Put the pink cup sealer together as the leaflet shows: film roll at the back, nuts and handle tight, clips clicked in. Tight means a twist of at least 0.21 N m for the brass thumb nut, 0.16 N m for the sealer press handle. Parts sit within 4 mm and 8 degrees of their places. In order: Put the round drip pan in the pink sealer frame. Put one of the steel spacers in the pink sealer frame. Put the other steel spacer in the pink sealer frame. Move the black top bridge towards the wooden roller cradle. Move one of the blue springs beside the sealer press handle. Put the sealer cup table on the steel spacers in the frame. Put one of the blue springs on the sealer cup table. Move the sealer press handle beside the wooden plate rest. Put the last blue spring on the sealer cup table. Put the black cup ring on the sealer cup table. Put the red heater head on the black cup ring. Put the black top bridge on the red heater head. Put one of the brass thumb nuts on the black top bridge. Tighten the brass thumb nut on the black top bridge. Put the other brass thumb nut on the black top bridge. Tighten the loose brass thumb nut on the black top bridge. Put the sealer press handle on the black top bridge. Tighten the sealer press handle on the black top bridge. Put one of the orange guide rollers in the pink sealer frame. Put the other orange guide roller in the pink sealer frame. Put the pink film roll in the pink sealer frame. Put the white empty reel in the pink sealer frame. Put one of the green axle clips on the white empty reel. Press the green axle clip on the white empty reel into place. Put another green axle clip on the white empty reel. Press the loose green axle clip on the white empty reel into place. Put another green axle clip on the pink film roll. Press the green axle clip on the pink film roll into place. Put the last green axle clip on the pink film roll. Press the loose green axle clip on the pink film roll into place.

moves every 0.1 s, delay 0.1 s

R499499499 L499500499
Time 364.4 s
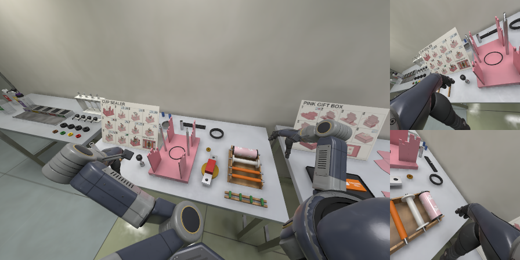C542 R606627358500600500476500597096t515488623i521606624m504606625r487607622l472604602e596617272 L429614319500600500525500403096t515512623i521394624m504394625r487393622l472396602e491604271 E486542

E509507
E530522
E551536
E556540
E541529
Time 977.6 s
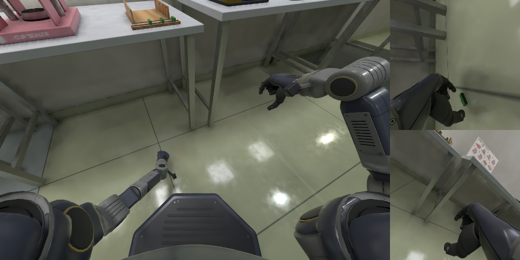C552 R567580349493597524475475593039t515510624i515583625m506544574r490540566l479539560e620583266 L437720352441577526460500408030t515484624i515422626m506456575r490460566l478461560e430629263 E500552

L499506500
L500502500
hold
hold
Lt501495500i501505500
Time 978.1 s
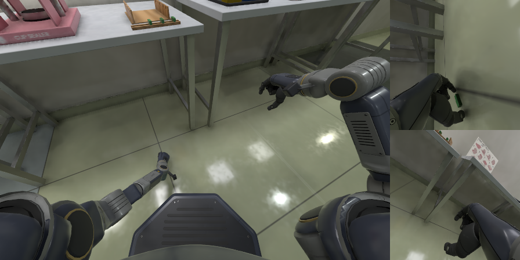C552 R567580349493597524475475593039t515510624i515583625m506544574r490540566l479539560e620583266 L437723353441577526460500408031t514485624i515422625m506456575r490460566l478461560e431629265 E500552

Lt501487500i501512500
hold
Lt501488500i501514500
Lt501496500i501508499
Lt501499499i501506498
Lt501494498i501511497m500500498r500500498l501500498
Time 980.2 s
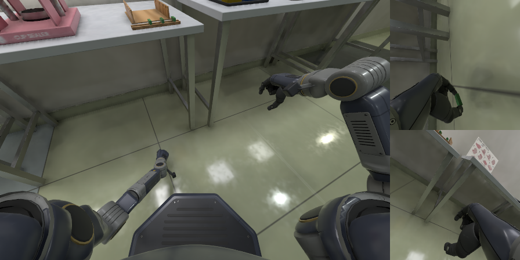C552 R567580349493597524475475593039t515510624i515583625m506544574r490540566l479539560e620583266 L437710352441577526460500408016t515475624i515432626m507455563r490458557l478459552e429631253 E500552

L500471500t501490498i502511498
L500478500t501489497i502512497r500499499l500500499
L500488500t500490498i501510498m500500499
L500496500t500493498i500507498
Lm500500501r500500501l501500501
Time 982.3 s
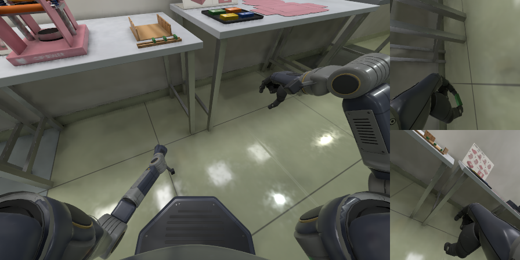C552 R567578349493597524475475593039t515510624i515583625m506544574r490540566l479539560e621581267 L437699353441577526460500408016t515475624i515432625m507455564r490458557l478459552e431631247 E500552

R500481500e500481499 L500481499e499480501
R500480500e500481499 L500481499e500480501
R500479499e500481500 L500479500e500480500
R499480499e500481500 L500480500e500480501
R499479499e500480500 L499480500t499493499i501507499m500501501e499480500
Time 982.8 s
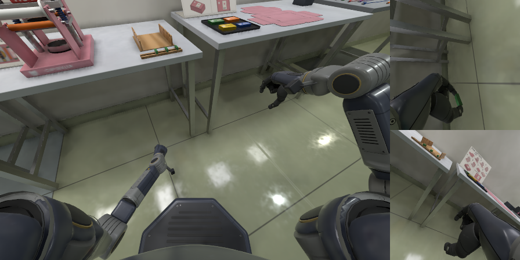C552 R567578349493597524475475593039t515510624i515583625m506544574r490540566l479539560e621581267 L437698353441577526460500408016t515475624i515432625m507455564r490458557l478459552e431631247 E500552

R499479499e500481500 L499479500e499480500
R500480499e500481500 L500480500e500480500
R500480500e500481500 L500481499e500480501
R500478500e500480500 L500479499e500480500
R499478499e500480500 L500478500e499479500
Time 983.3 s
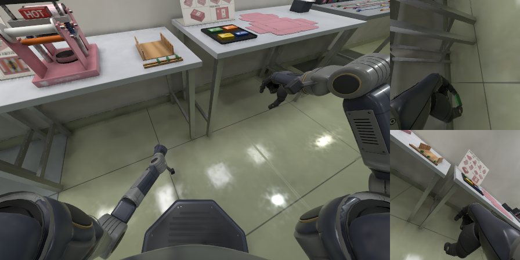C552 R567578349493597524475475593039t515510624i515583625m506544574r490540566l479539560e621580267 L437699353441577526460500408016t513475624i515432626m507456565r490458557l478459552e431631247 E500552

R499480499e500480500 L500479500t501493498e499479501
R499480499e500481499 L499480499e499479501
R500478499e500480500 L499479499e500479500
R500478499e500480500 L500479500e500479500
R499480499e500480500 L500479500e500479501
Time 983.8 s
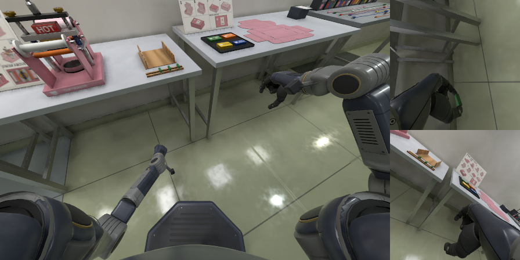C552 R567578349493597525475475593039t515510624i515583625m506544574r490540566l479539560e620581267 L437699353441577526460500408015t513475624i515432626m507456565r490458557l478459552e431631247 E500552

R499479500e500479500 L500478499e499479500
R500478499e500480500 L500479499e499479500
R500477499e500479500 L500479500e500480500
R499479499e500480500 L499479500e500480500
R499480499e500481500 L500480499e499480501
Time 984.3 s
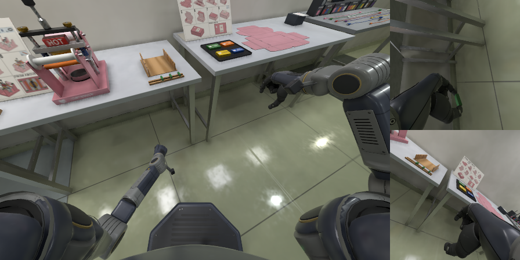C552 R567578349493597525475475593039t515510624i515583625m506544574r490540566l479539560e621580267 L437698353441577526460500408015t513475624i515432626m507456565r490458557l478459552e431631247 E500552

R499480499e500481500 L500480499e499480500
R500480499e500481500 L499480499e499480501
R500480499e500481500 L500480500e499480501
R499479499e500481500 L499480500e500480501
R499479500e500480500 L499480499t502493499e500480500
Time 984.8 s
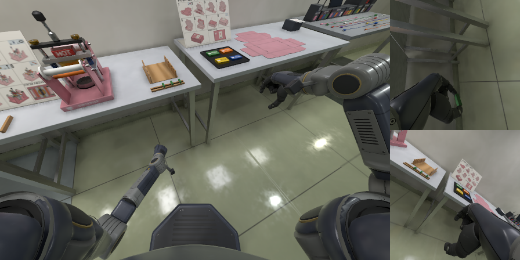C552 R567578349493597524475475593039t515510624i515583625m506544574r490540566l479539560e620581267 L437698353441577526460500408015t513475624i515432626m507456565r490458557l478459552e431631247 E500552

R499479500e500480500 L500479499e500480500
R500480499e500481500 L500480499e499480501
R500480499e500481500 L500480499e499480501
R499479499e500481500 L499479500e499480501
R499479499e500480500 L500479500e500480501
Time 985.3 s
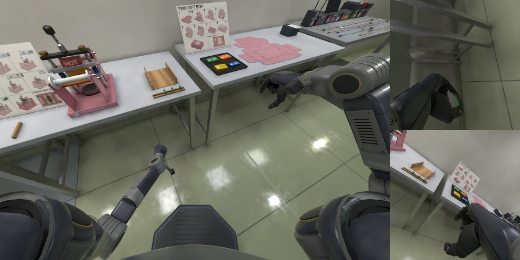C552 R567578349493597524475475593039t515510624i515583625m506544574r490540566l479539560e620581267 L437699352441577526460500408015t515475624i515432626m507456565r490458557l478459552e430631247 E500552

R499479499e500480500 L500480499e500480501
R500480499e500481499 L500480499e499480501
R500482499e500482499 L499482499e499480501
R499485499e499484498 L499484499e499480503
R499487499e499487498 L500488499e499482503
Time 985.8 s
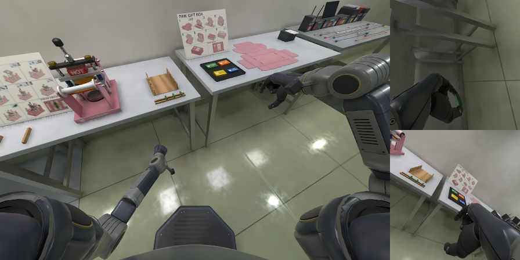C552 R567579349493597525475475593039t515510624i515583625m506544574r490540566l479539560e620581266 L437699352441577526460500408015t515475624i515432626m507456565r490458557l478459552e430631247 E500552

R499490499e499492499 L500491500e499489502
R499494499e500496500 L499494500e499495501
hold
hold
hold
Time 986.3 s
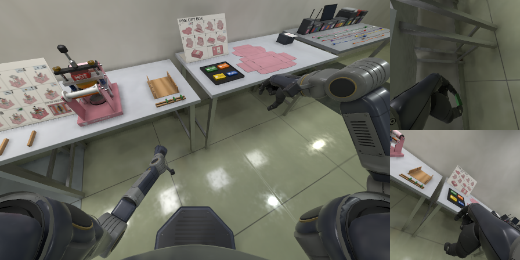C552 R567580349493597525475475593039t515510624i515583625m506544574r490540566l479539560e620583266 L437700353441577526460500408015t515475624i515432626m507456565r490458557l478459552e430632248 E500552

R499496499 L500497499
R499491499e500492500 L500491499e500492500
R500484499e500485499 L500484499e499483501
R500477498e500479500 L499477499e499479500
R499473498e500476503 L499473499e500480498
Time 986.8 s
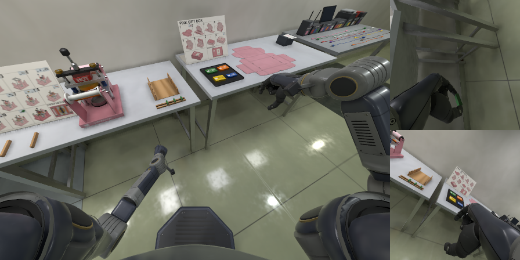C552 R567579349493597525475475593039t515510624i515583625m506544574r490540566l479539560e620583266 L437700352441577526460500408015t515475624i515432626m507456565r490458557l478459552e430632247 E500552

R499475499e500477502 L500475499e500480499
R499479500e500480500 L500479499e500480501
R500479500e500480500 L500479499e500480501
R500479499e500480500 L500480499t499493498e500480501
R499479498e500480500 L499480499e499480501
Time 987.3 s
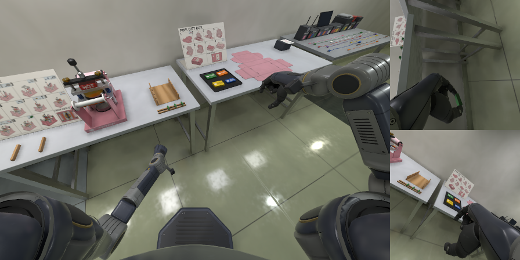C552 R567578349493597524475475593039t515510624i515583625m506544574r490540566l479539560e620582266 L437698352441577526460500408015t515475624i515432626m507456565r490458557l478459552e431632247 E500552

R499480499e500481500 L499481499e499480501
R499480499e500481500 L499479500e499480501
R499482499e499483499 L500482500e499480502
R499488499e499487497 L500488499e498481504
R500495499
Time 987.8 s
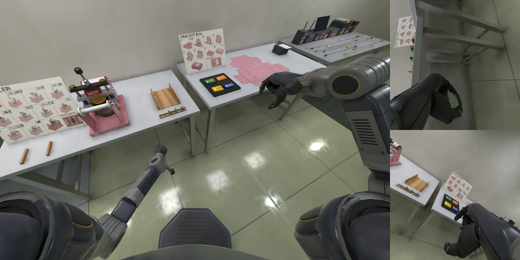C552 R567579349493597525475475593039t515510624i515583625m506544574r490540566l479539560e620583266 L437700352441577526460500408015t513474624i515432626m507456565r490458557l478459552e430632247 E500552

hold
Lt502493499
hold
hold
L509486497499499494500
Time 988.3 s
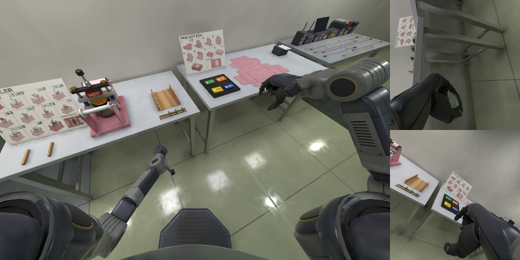C552 R567580349493597524475475593039t515510624i515583625m506544574r490540566l479539560e620583266 L437700352441577526460500408015t514475624i515432626m507456565r490458557l478459552e430632248 E500552

L520472494498498488500
L527464492497497484500e504501489
L530461491497496482500t500492498i501509498e501500493
L530460491496496482500t501490498i502510498m500499499r500499499
L530460491496496482500t501489497i502512497m500499498l500500499
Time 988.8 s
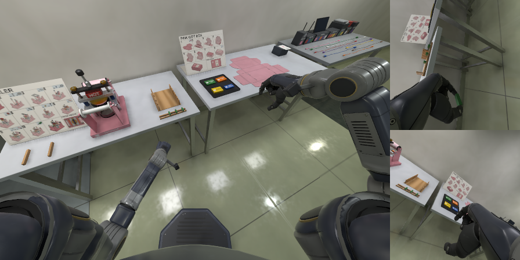C552 R567580349493597524475475593039t515510624i515583625m506544574r490540566l479539560e620583266 L452683349465592519467506406015t514474624i515432626m507456565r490458557l479459552e432632243 E500552

L531460491496496481500t501487497i502513496
L531460490496497481500t501486497i502515496r500500499
L530461490496497481500t501485496
L530461491496496481500l500499500
L530461491496496482500
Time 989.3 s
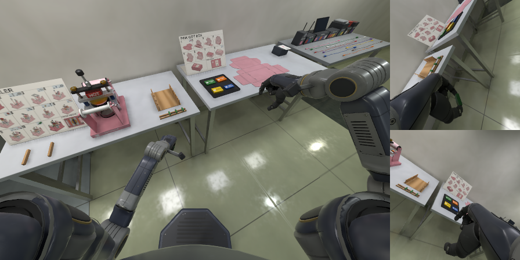C552 R567580349493597524475475593039t515510624i515583625m506544574r490540566l479539560e620583266 L471661344498599511476510403015t514474624i515432626m507455563r490457556l478459551e433633245 E500552

L530461491496496481500t501488497i501513497
L529462491496496481500t501489498i501511498m500500499e490496517
L530462491497496481500t502488497i502513497e491496518
L530462491497496481500t501492499i502509498
L530462491496497481500t501493499i501508498m500500501
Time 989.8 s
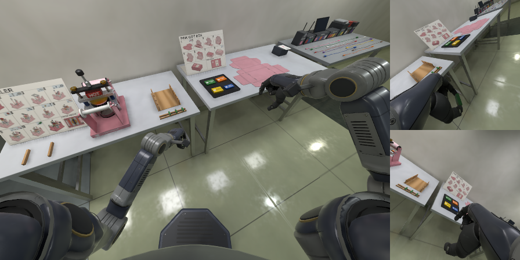C552 R567580349493597524475475593039t515510624i515583625m506544574r490540566l479539560e620583266 L489640339532594505487510401015t514474624i515432626m507455562r490457556l478458551e429631253 E500552

L530462491496497481500i501507498m500500502r500500501l501501501
R499499499 L530462490497496482500
L530462490497496482500t501491498
L530463491496497481500t501490498i501509498
L529465491497497482500t501489498i501511498m500500499r500500499l500500499
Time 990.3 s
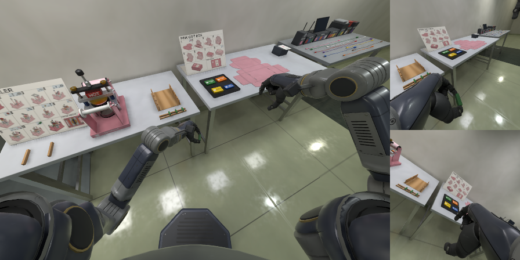C552 R567580349493597524475475593039t515510624i515583625m506544574r490540566l479539560e620583266 L507619334562578502496506400016t514475624i515432625m507455564r490457557l478459552e430629263 E500552

L527469492497497483500t501488497i501512497l500499499e503496514
L520475493498497487500t502486497i502514497
L513482495498498491500t501485496i502515496
L506491497499499495500t501490497i502511497m500500499
Lt501493498i501507498
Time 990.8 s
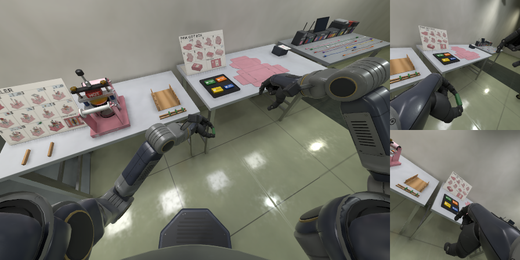C552 R567580349493597524475475593039t515510624i515583625m506544574r490540566l479539560e620583266 L518607332577564502502502400015t514474624i515432626m507455563r490457556l478458551e431628268 E500552

Lm500500501l501501501
L499499499i501506499r500500501
Lm500500502
B502504502
B506510505
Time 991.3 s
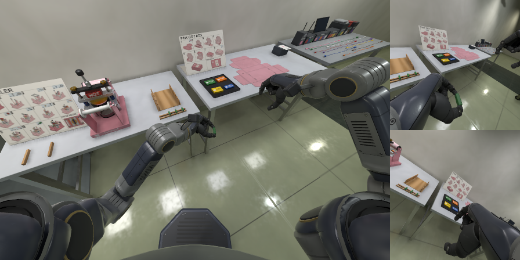C552 R567580349493597525475475593039t515510624i515583625m506544574r490540566l479539560e620583266 L518607332577564502502502400016t515474624i515431626m507455564r490457557l479459552e431628269 E500552

B511517509
B515523513
B518529517
B522535520
B525541523
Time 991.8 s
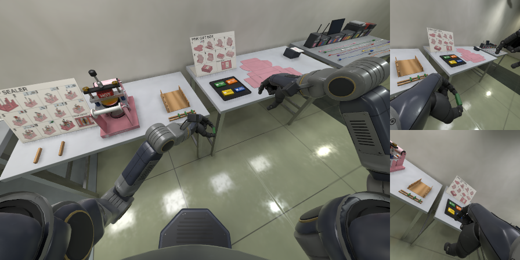C552 R566580349493597524475475593039t515510624i515583625m506544574r490540566l479539560e620583266 L518607332577563502502502400016t515474624i515431626m507455565r490457557l479459552e431628268 E500552

B528546525
B530550528
B532554530
L499500499 B534557532
B536559532
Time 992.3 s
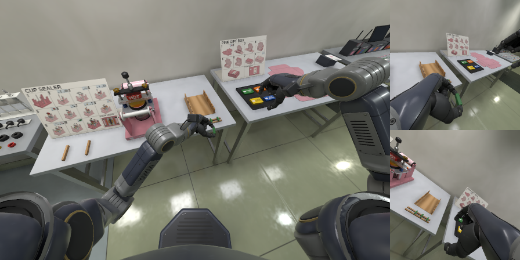C552 R567580349493597524475475593039t515510624i515583625m506544574r490540566l479539560e620583266 L518607332577563502502502400016t515474624i515431626m507455565r490457557l479459552e431628268 E500552

B536560533
B536560534
B536560534
B535559532
B534557531
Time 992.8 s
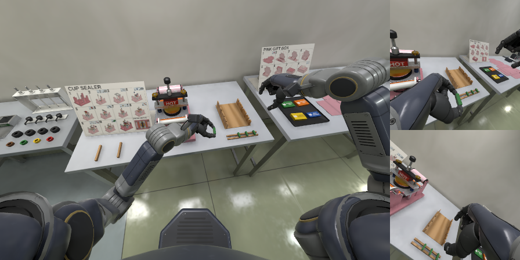C552 R567580349493597524475475593039t515510624i515583625m506544574r490540566l479539560e620583265 L518607331577563502502502400016t515474624i515431626m507455565r490457557l479459552e432628268 E500552

B533554530
B531551529
B528547526
B525542523
B522536520
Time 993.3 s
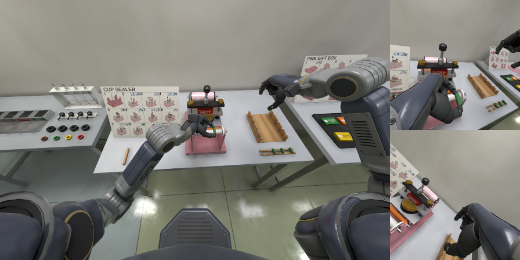C552 R567580348494597524475475593039t515510624i515583625m506544574r490540566l479539560e621583265 L518607331577563502501502400016t515474624i515431626m507455565r490457557l479459552e432628267 E500552

B519530517
B515524514
B511518510
B507511506
hold
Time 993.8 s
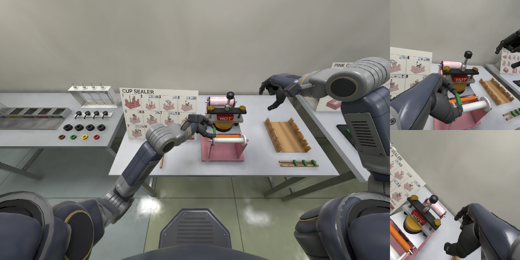C552 R567580348494597524475475593039t515510624i515583625m506544574r490540566l479539560e621583265 L518607331577563502501502400016t515474624i515431626m507455565r490457557l479459552e433628267 E500552

hold
hold
L500508498
L497517499
L497518499
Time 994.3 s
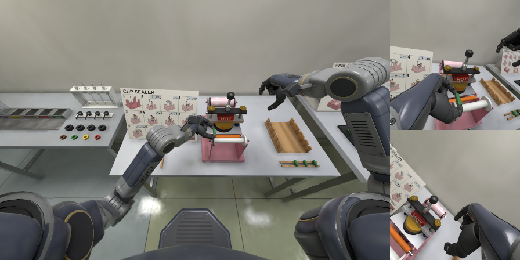C552 R567580349493597524475475593039t515510624i515583625m506544574r490540566l479539560e620583266 L518610331577563502501502400016t515474624i515431626m507455565r490457557l479459552e432630264 E500552

L498513499
L499507499
hold
hold
hold
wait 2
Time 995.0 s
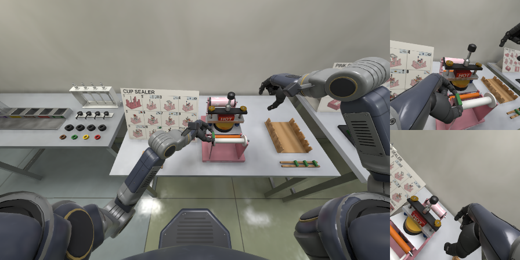C552 R567580349493597524475475593039t515510624i515583625m506544574r490540566l479539560e620583266 L518614331577563502502502400016t515474624i515431626m507455565r490457557l479459552e434631259 E500552

hold
L498500499
hold
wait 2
L498500499501500500500
L497502499502499500500
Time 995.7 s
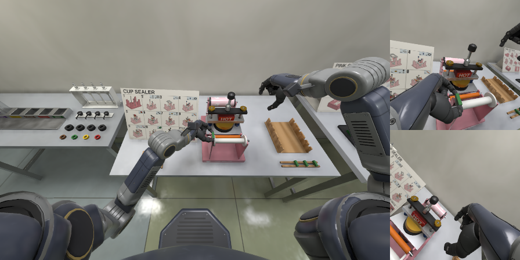C552 R567580349493597524475475593039t515510624i515583625m506544574r490540566l479539560e620583266 L517614331577563503501502400016t515474624i515431626m507455565r490457557l479459552e434631258 E500552

L496504498503498499500
L497504498502498499500
L498504499
L500505499t502494499i501508498l500500501
L500506499
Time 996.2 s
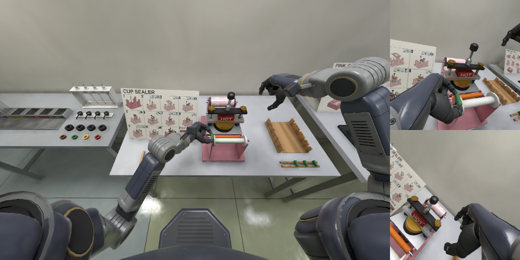C552 R567580349493597524475475593039t515510624i515583625m506544574r490540566l479539560e620583266 L517617331578563506504505400016t515474624i515432626m507455565r490457557l479459552e437633252 E500552

L500506499
L500505499
L499504499
hold
Lt499492499
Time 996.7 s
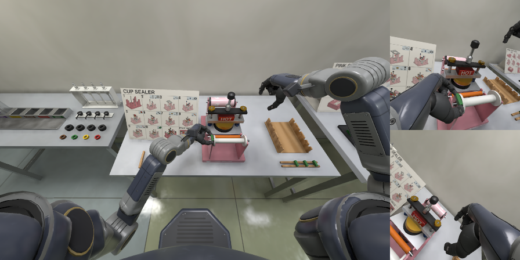C552 R567580349493597524475475593039t515510624i515583625m506544574r490540566l479539560e620583266 L517619331578563506504505400016t517475624i515432625m507455565r490457557l478459553e438633249 E500552

Lt498491498i501509498l500500499
Lt498489498i501511498m500500499r500500499
L500500499t499494499i501506499
L501500498t500499500i500501500m500500501r500500501l500500501
L501499498t500502500i500499500m500500501r500500501
Lt500503500i500498500
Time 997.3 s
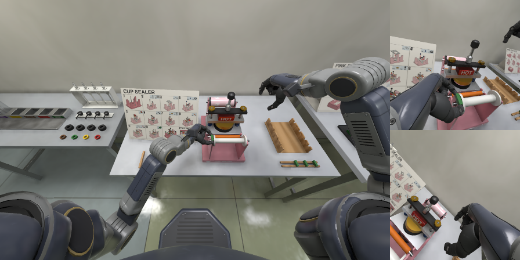C552 R567580349493597524475475593039t515510624i515583625m506544574r490540566l479539560e620583266 L517619331578563506504505400016t517474624i515431626m507455565r490457557l478459552e438633250 E500552

L498495498t500505500i500497500
L492488498i500497500
L488482498i500497500
L489478499500500501500t499502500m500501503r500500502l501501502
L495480499500500504500m500501505r500500503l501501504e482490535
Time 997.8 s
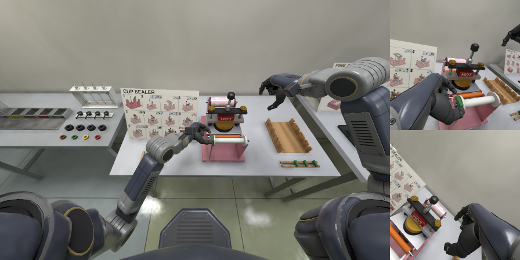C552 R567580349493597524475475593039t515510624i515583625m506544574r490540566l479539560e620583266 L514614331577563506504505400024t517479624i515426626m507455565r490457558l478459553e435632255 E500552

L501487499499501510500m500500506r500502505l500500503e482484548
L505493500499501516500t499501500m500500506r500502504l500500503
L506496500499500518500r500500502
L507498500499500518500t499500500r500500502
L506499500499500518500r500500502l500500501
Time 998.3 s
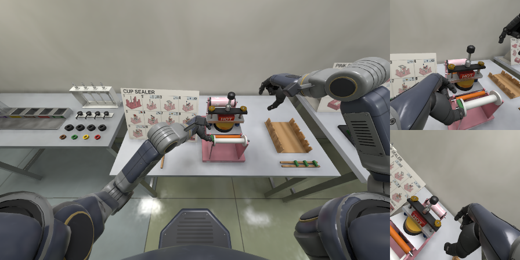C552 R567580349493597524475475593039t515510624i515583625m506544574r490540566l479539560e620583266 L515609331560580504502504400025t516481624i515426626m507456573r490459563l478460558e432621281 E500552

L506499499498501518500r500501502
L507499499498501518500m499500501
L507499500499501518500l501501501
L507499500499500518500r500500501
L506501499499500517500e520475523
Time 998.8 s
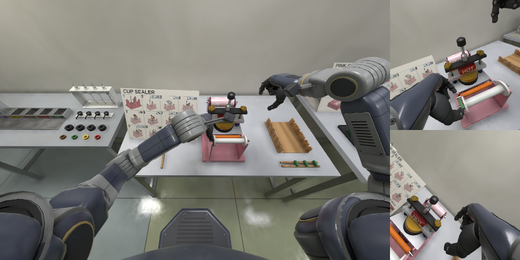C552 R567580349493597524475475593039t515510624i515583625m506544574r490540566l479539560e620583265 L518610331529596501500501400025t515481624i515425626m506456574r490460566l478461559e442607300 E500552

L505506499499501514500
L503509497499500510500
L501509491500500505500
L499506489
L498503493
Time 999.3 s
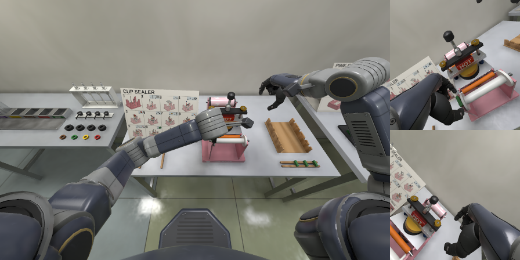C552 R567580349493597524475475593039t515510624i515583625m506544574r490540566l479539560e620583265 L519614329510599500500500400025t515481624i515425626m506456574r490460566l479461559e447603303 E500552

hold
hold
hold
hold
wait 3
L499499502500494500500t500502500i500499499
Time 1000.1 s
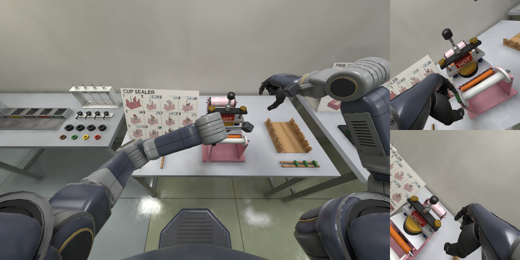C552 R567580349493597524475475593039t515510624i515583625m506544574r490540566l479539560e620583266 L519614328510599500500500400025t515481624i515425626m506456574r490460566l479461559e447604303 E500552

L498500505500488500500i500498499
L498502506500487500500
L498505505500489500500
L499508502500493500500
L499511499
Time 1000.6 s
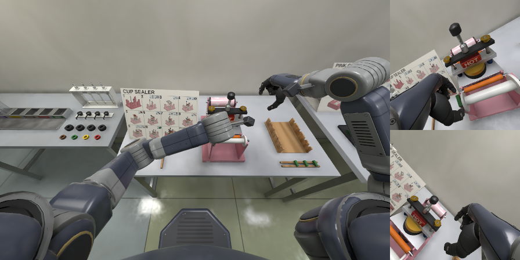C552 R567580349493597524475475593039t515510624i515583625m506544574r490540566l479539560e620583265 L519617331510599502519500402027t515482624i515424625m506456574r490460566l479461559e451604303 E500552

L499507499
hold
hold
Lt500495500i500503500
Lt500488500i500511500
Lt500488500
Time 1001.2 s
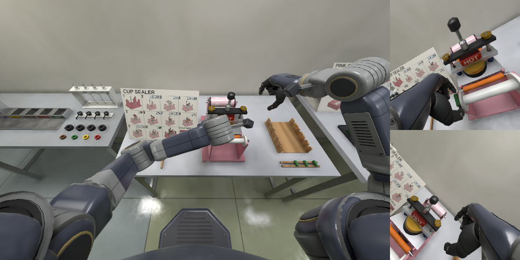C552 R567580349493597524475475593039t515510624i515583625m506544574r490540566l479539560e620583266 L519618331510599502520500402021t515478624i515427625m506456574r490460566l479461559e450605302 E500552

Lt500490500i500511500
Lt500499499i500501499
Lt501495498i501505498m500500498r500500498l500500499
Lt501490497i501509497m500500497r500500497l500500497
Li501510498l501500497
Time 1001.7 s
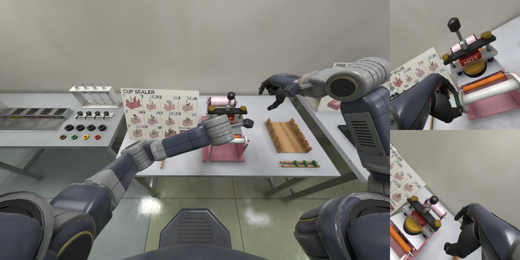C552 R567580349493597524475475593039t515510624i515583625m506544574r490540566l479539560e620583266 L519618331510599502519500402015t515474624i516431625m506456573r490460565l479461558e450605302 E500552

Lt501489497m500500497r500500497
Li501510498m500500497r500500497l501499498
Lm500500497l500500498
Lm500500497r500500497l500500498
Lm500500497l500500498
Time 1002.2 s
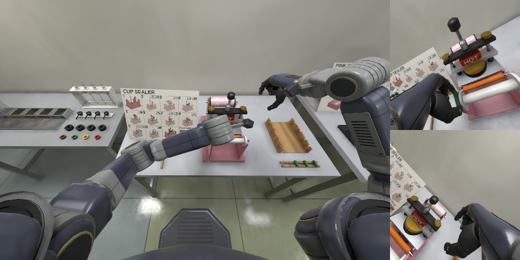C552 R567580349493597524475475593039t515510624i515583625m506544574r490540566l479539560e620583266 L519618331510599502519500402014t515473624i515431625m506456568r491460561l479461555e450605302 E500552

L499499499500501500500m500500497r500500497l500499498
L499499499501503500500
L499499499501505500500t500490498m501500497r499499498l500499498
L499500499501506500500
L499500499502506500500e492499501
